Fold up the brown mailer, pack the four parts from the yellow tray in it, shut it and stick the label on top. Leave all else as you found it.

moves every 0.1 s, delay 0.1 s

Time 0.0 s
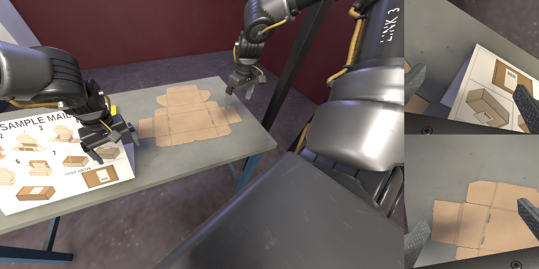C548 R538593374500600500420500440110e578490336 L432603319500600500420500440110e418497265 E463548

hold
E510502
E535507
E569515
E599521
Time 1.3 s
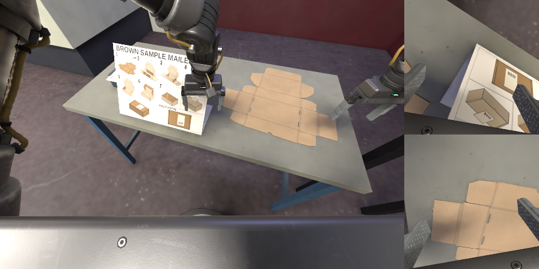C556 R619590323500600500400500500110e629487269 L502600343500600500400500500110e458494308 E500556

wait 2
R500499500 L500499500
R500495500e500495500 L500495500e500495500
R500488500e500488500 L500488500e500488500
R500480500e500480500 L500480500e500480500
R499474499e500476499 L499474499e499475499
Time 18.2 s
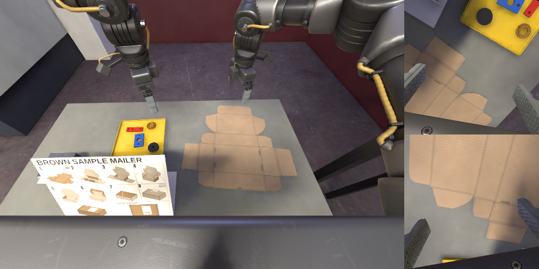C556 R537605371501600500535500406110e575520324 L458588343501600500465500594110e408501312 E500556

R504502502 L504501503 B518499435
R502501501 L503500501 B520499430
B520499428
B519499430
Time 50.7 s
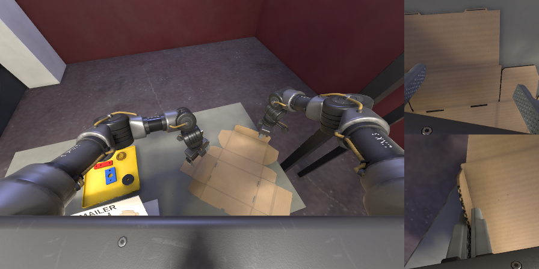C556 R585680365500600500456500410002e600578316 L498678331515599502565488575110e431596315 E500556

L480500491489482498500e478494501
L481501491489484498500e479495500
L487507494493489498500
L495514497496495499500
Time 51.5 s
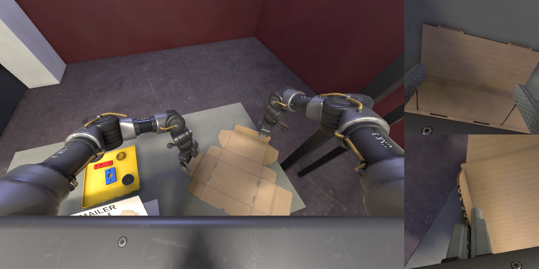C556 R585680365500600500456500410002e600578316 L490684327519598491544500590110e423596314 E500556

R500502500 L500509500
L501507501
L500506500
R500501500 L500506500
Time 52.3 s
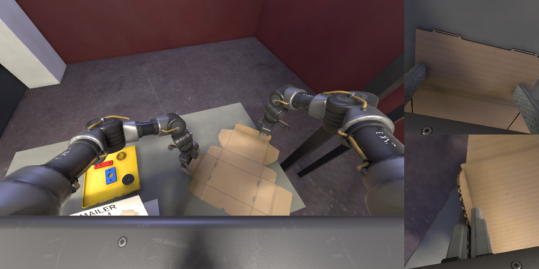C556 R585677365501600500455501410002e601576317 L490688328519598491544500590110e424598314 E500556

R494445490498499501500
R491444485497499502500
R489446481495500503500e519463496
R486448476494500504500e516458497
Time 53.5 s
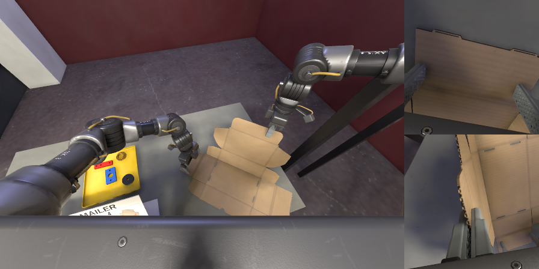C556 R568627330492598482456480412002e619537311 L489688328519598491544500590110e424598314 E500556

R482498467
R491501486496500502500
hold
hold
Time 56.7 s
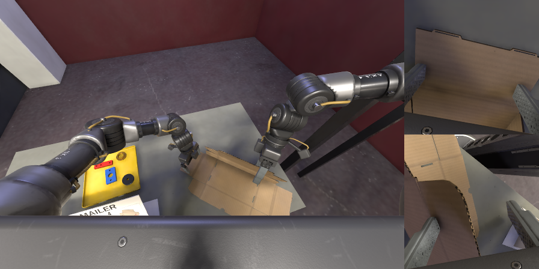C556 R550626294479588458461453421085e620543311 L490688328519598491544500590110e424598314 E500556

R526483555510500495500
R522471547509500495500e501468494
R516459535509500495500e500462492
R505455515507499496500e501463491
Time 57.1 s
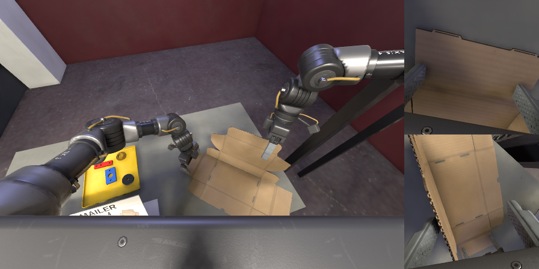C556 R559617312485594469458465416085e622534309 L489688328519598491544500590110e424598314 E500556

R496461495506500497500e498464490
R486476474e495470493
R480495461501500499500e492484500 L499507500
R481520462 L499497500
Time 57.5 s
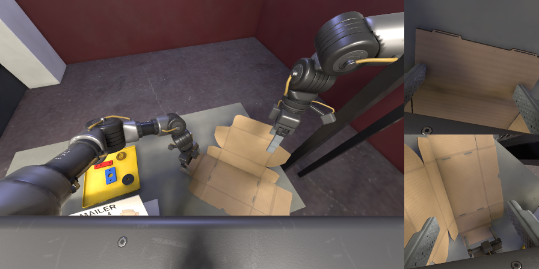C556 R557604308488596476457473414085e621519305 L490688328519598491544500590110e424598314 E500556

R485542472499500500460 L499484500500499500460
R486555486500500500460 L498474502500495498460
R485558494501500500460 L496471503499490496460
R483557502501500500460 L493478503499485494460
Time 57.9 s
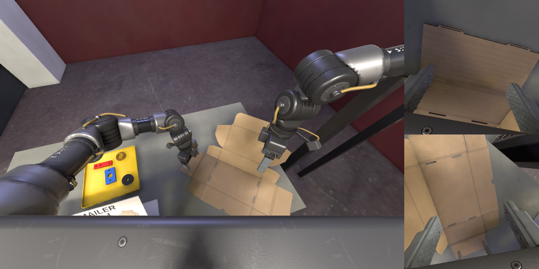C556 R551619298489596476457473414071e616527310 L489681327520598491541500591085e421596314 E500556

R480556507502499499460e473544521 L492486503499484493468
R476555506503497499460e466541520 L491492503498483493500e482505493
R473554501505495499465e460541519 L492494505498483493500e475503489
R469550493506493499500 L492495505498483493500
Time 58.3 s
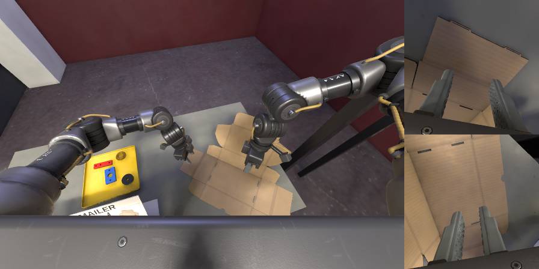C556 R543640300490597478459476412013e606544319 L486675329530595495520499598045e412596312 E500556

R466546487507490499500 L492496503499484493500
R462541480508488498500 L495496502499489495500
R461537476508486498500
R460536474508485498500
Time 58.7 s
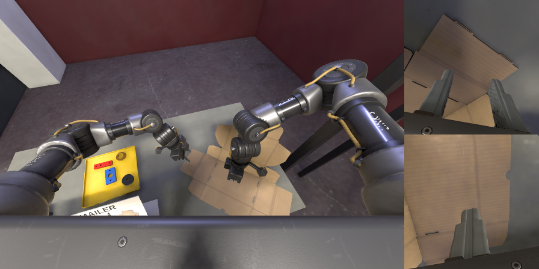C556 R530658294495599485471485406000e587560325 L484674330537593499502500600045e403597307 E500556

R462535475508485499500e431534496
R463533476508487499500
R466529478508488499500
R472524481506490499500
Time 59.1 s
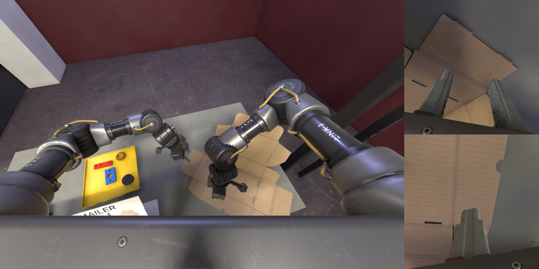C556 R515671285499600495489495401000e560573324 L484674330537593499502500600045e403598307 E500556

R480517486504492499500
R489510492
hold
R500501500501500500500
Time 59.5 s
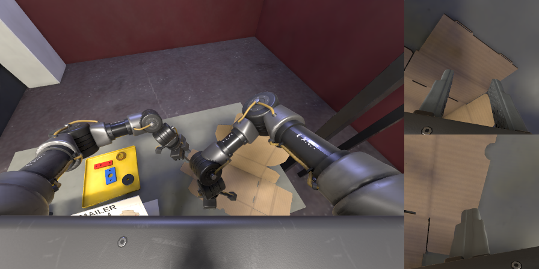C556 R508677280501600500498500400000e546581320 L484674330538593499502500600045e403598307 E500556

hold
hold
hold
hold
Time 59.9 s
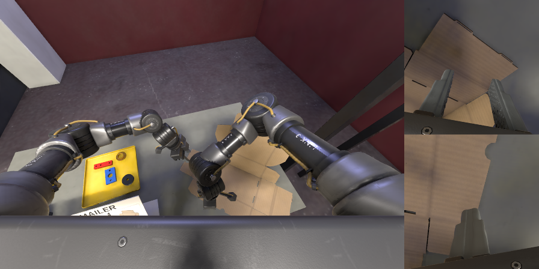C556 R508677280501600500498500400000e545581319 L484674330538593499502500600045e403598307 E500556

hold
R500499499
R500498499
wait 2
R500500499
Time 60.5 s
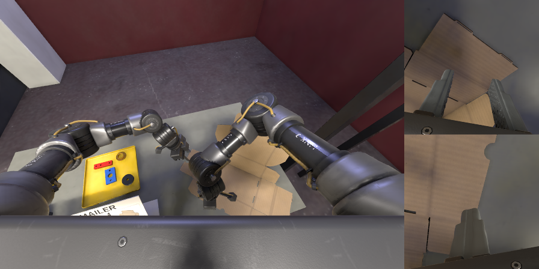C556 R508677280501600500498501400000e545581320 L484674330538593499502500600045e403598307 E500556

hold
B500500499
B499500491
B497500476
R501500500 B495500460
L503499500 B493500446
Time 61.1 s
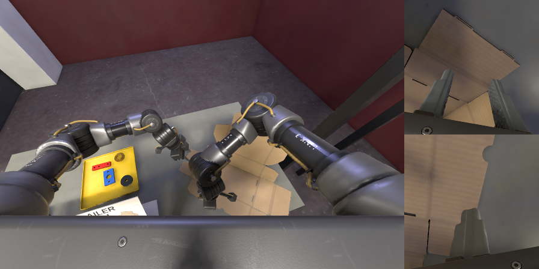C556 R508677280501600500498500400000e546581319 L484674330538593499502500600045e403598307 E500556

B491500435
B490501428
R501500499 B490501426
B491501427
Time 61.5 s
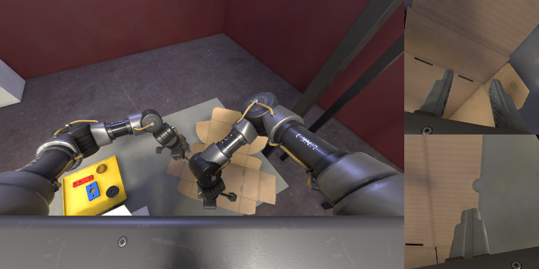C556 R508677280501600500498500400000e545581319 L484674330538593499502500600045e403598307 E500556

L500500500 B491501433
B492500442
B494500455
L498500499 B496500470
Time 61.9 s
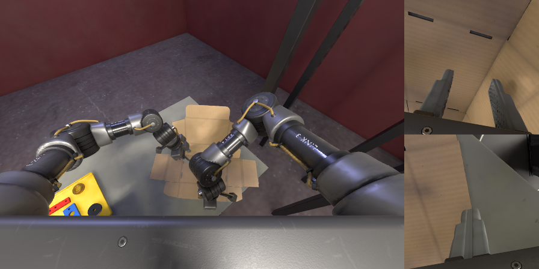C556 R508677280500600500498500400000e545581319 L484674330537593499502500600045e403598307 E500556

B498500485
R498500501 L497500500
hold
hold
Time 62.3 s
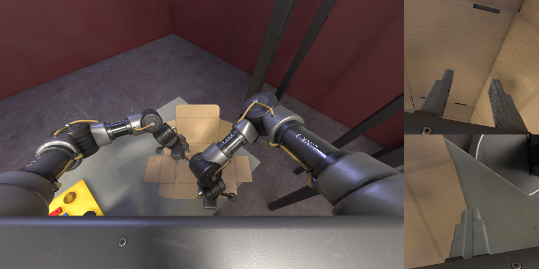C556 R508677280500600500498500400000e545581320 L484674330537593499502500600045e403598307 E500556

L501500500
hold
hold
hold
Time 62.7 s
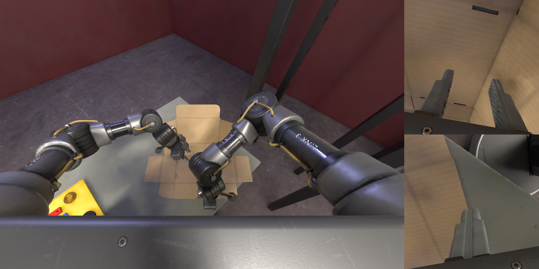C556 R508677280501600500498500400000e545581319 L484674330538593499502500600045e403597307 E500556

R497509498 L497510498
R495518497500499500500e504521492 L494520496500499500500
R495524495e507529489 L492527494
R496522496500499501500e507526489 L493524495500499500500
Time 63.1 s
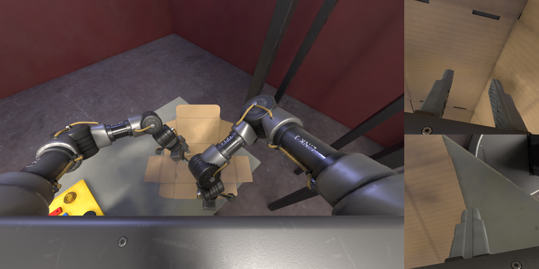C556 R507680279501600500498500400000e545584318 L483678330537593499502500600045e402599306 E500556

R497517497e504517493 L495519497
R498512499 L498513499
R499508499 L500509500
R500506500 L501507499
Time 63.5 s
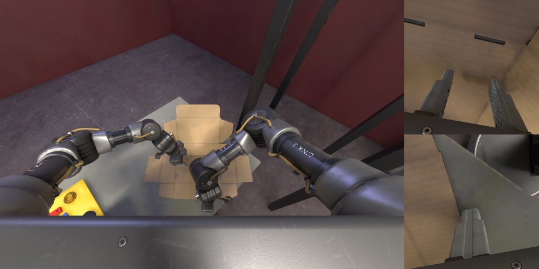C556 R506687278500600500499500400000e547592315 L481685329537593500501500600045e402603303 E500556

R501504500 L500507499
L500507500
R500501503 L500509500
R500501506 L500511500
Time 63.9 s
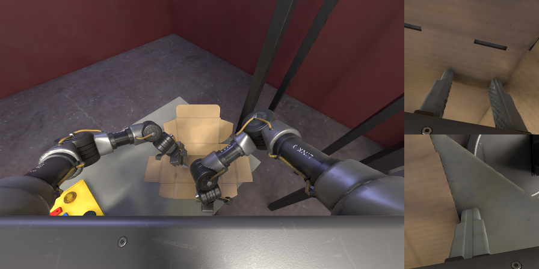C556 R506689279500600500499500400000e548593315 L481687329538593500501500600045e403604303 E500556

R500501508 L500512500
R500500509
R500498508
R500494506
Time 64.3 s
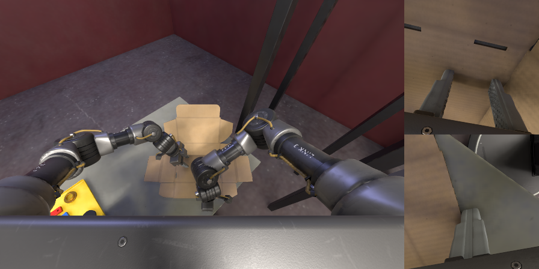C556 R506689281500600500499500400000e549592316 L481687330538593500501500600045e403604304 E500556

R500489506500500500500
R500485508
R500483509
R500484509
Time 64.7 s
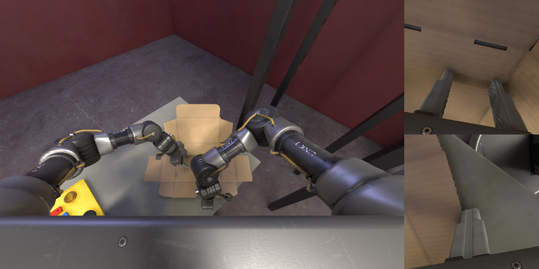C556 R506685282500600499500499400000e549590318 L481687330538593500501500600045e403604304 E500556

R499494502
R499508494
R500518490
R501520494
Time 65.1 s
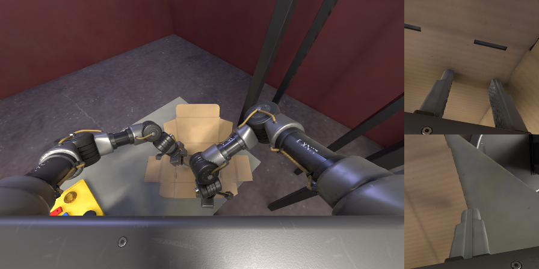C556 R506683281500600500499500400000e548589318 L481687329538593500500500600045e403604303 E500556

R500513502
R500506507
R500497510
R500492509e499489505
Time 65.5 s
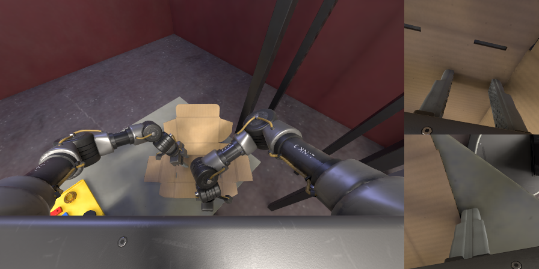C556 R505688280500600500499500400000e549593316 L481687330538593500500500600045e403604303 E500556

R500488507
R500486509
R500485511
R500483513
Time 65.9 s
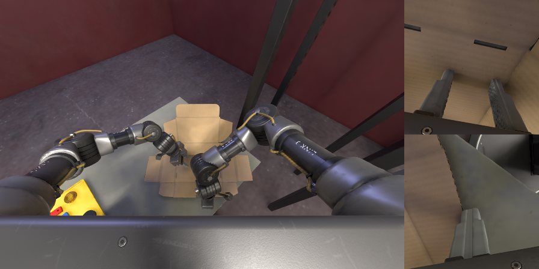C556 R506685282500600499500499400000e549589318 L481687330538592500500500600045e403604304 E500556

R499481517
R500480518
R500483521
R500486524
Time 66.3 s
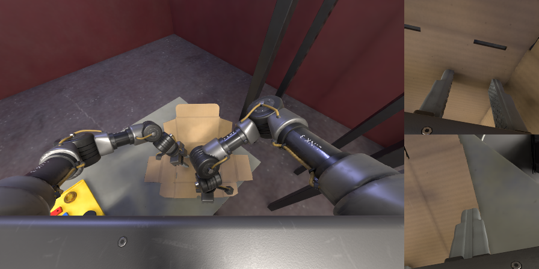C556 R506677287500600500499500400000e550583321 L481687330538592500500500600045e403604303 E500556

R500493528
R500498529
R500501529
R500501529
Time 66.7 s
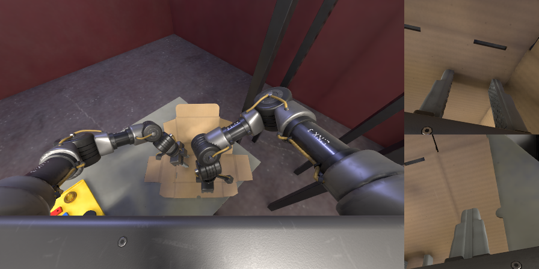C556 R506674296500600500499500400000e554578323 L481687330538592500500500600045e403604303 E500556

R500505529e505493503
R500510527e503498501
R500515525
R501517521
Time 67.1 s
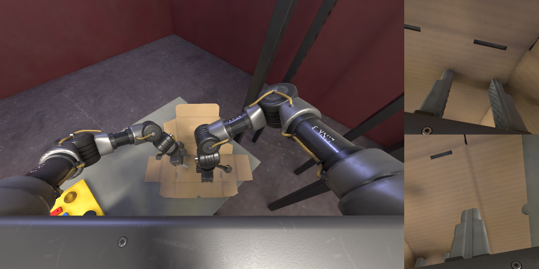C556 R506675307500600500499500400000e556576324 L481687330538592500500500600045e403604303 E500556

R501513514
R500505504
R499491490
R500479477
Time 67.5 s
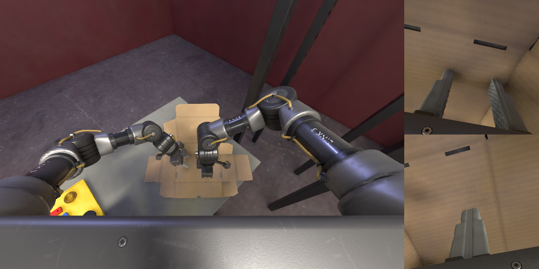C556 R506680312500600500499500400000e556578323 L481687330538592500500500600045e403604303 E500556

R502467468500500501500
R506463466501500503500
R516470472502501508500e526487506
R528484479503501514500e554499502
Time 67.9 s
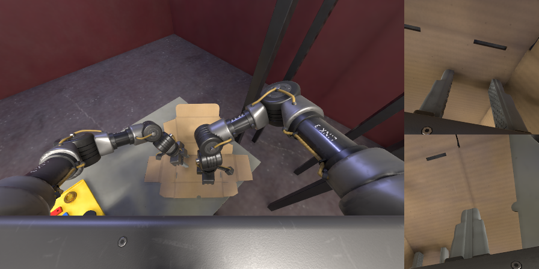C556 R506669301498600501499501400000e557574325 L481687330538592500500500600045e403604303 E500556

R536495487504502519500
R539501490505502521500
R538503492505502520500
R537504492505502520500
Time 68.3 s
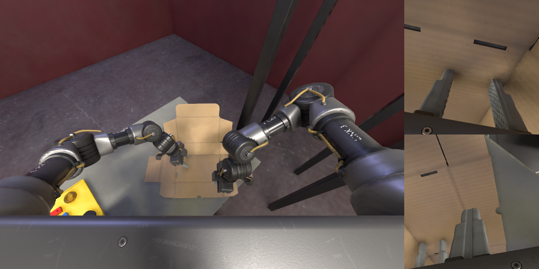C556 R518664294476597507497506400000e584577322 L481687330538592500500500600045e403604303 E500556

R538504492505501520500
R541505494505502520500
R544509497505502516500
R542513500504501512500e555494430
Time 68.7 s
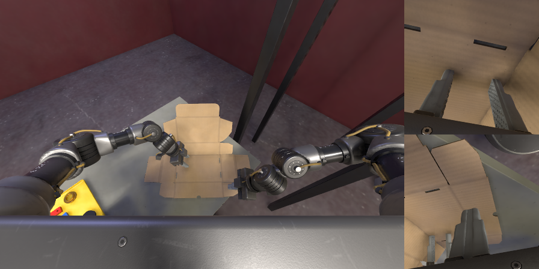C556 R532666290453587513492511401000e627588293 L481687330538592500500500600045e402604303 E500556

R535516501503500507500e533490456
R526515502
R515510502
hold
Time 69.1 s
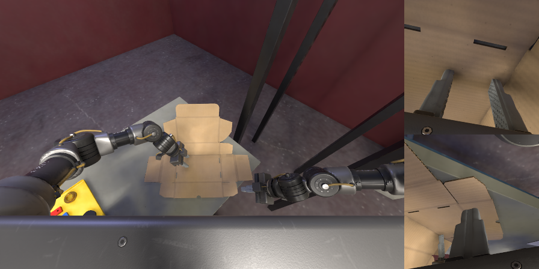C556 R546671289444581517490514401000e643586274 L481687330538592500500500600045e403604303 E500556

hold
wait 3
R500501502
R499502503
hold
